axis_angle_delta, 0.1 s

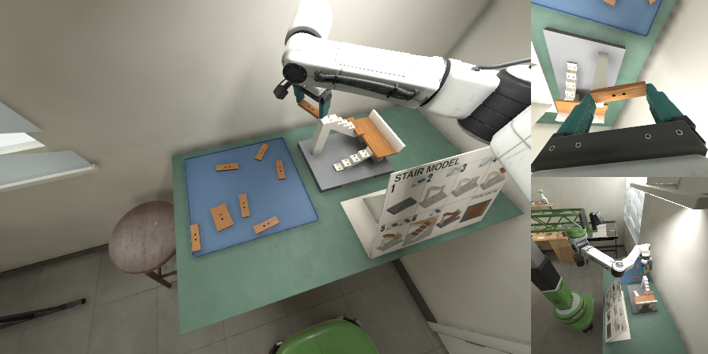R 911 -96 237, 14 -31 -94, 91 41 0, 83. Base. Head -17 60. Camera 506 175 612, 48 -15 -87, -29 -96 0

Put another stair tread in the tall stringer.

position: -1.2 -5.5 0.8; rotation: 0.00 0.00 -1.00 7.5; gripper: 7.4
base: 0.0 0.0 0.0
